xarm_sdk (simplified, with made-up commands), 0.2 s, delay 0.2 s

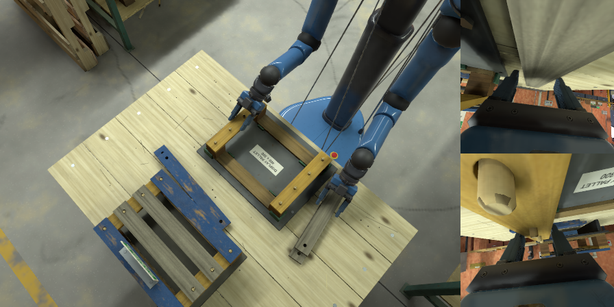R 605 -165 100, 76 0 -65, -1 100 0, 53. L 591 306 35, 75 13 -65, -17 99 0, 72. Base. Camera 1083 278 1328, -27 -28 -92, -71 70 0
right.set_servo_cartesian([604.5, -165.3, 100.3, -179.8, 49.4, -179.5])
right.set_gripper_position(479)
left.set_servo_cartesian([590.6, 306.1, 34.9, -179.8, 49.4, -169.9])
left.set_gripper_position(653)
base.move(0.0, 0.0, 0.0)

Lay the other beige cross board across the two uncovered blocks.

right.set_servo_cartesian([604.7, -165.5, 101.1, -179.3, 49.0, -179.2])
right.set_gripper_position(391)
left.set_servo_cartesian([592.5, 306.2, 34.4, -179.8, 49.3, -170.1])
base.move(-0.1, 0.1, 0.0)
